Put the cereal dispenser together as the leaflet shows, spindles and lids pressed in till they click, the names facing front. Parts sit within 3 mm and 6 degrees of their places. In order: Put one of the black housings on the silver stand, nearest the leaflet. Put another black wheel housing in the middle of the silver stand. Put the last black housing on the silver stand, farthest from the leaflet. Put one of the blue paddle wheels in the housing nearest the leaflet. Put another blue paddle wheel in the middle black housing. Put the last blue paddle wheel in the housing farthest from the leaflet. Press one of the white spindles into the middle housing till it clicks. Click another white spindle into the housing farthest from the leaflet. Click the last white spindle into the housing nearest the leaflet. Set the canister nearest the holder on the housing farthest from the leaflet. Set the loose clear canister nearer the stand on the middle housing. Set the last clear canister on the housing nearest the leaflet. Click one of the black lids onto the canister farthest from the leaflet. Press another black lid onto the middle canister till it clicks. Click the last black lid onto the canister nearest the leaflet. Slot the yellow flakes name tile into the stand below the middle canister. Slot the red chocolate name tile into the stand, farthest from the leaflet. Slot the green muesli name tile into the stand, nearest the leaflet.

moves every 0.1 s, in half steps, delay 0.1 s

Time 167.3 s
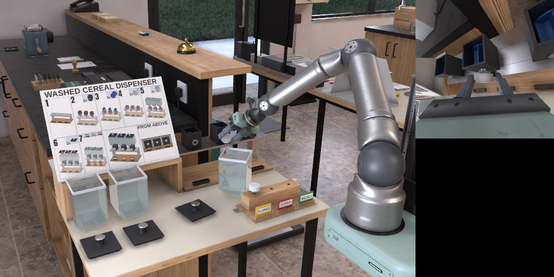C522 R518664648437570532576550541054e616570588

hold
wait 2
R505496495
R513492486
R521484476500502500500
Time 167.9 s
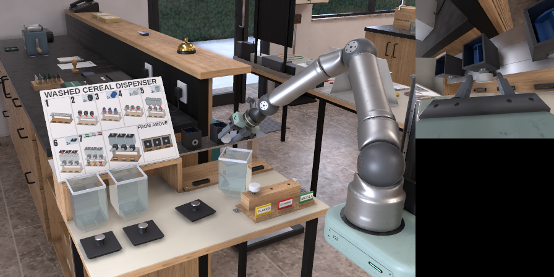C522 R519664647437570532576550541054e617569587

R528478465496504499500
R532474455492510500500
R533472450487516502500
R532472445481522502500
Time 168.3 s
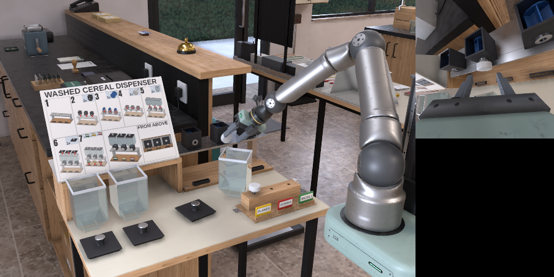C522 R524659640438571533578552536054e620561581

R530470445479524504504
R527474446477526501500
R525478448477526501500
R522486453477528503500
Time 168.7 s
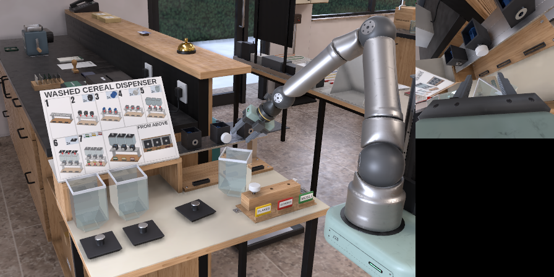C522 R531653628442575533581557513058e621550569

R519494459477528503500
R514502464477526501500
R513508468477526501500
R514510470477526501500
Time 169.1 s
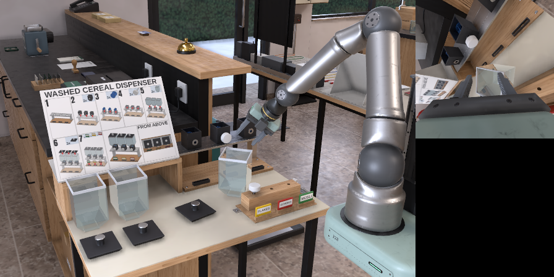C522 R535651618447579531580559486058e619544560

R515512468477528501500
R512512470477528503500
R513512468477526503500
R512510470479526502500
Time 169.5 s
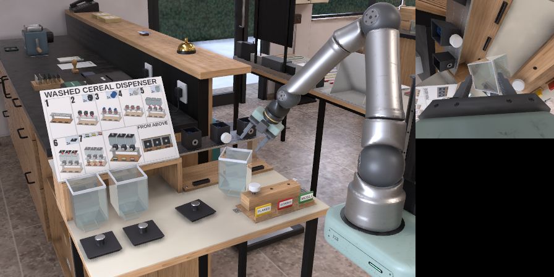C522 R538654612452583528573556460058e617541556

R513510468479528502500
R513510468477528501500
R515510468477526503500
R513512468477526503500
